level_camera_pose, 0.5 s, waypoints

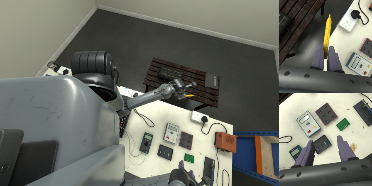R 266 694 -192, 34 88 33, 69 0 -72, 56. L 329 720 260, 49 87 3, 7 0 -100, 13. Base. Camera 990, 0 93 36, 100 0 0
R567674202534588533569500428056 L582680315549587503507500400013 B500500500

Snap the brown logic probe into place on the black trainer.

L582680315549587503507500400000 B420511658
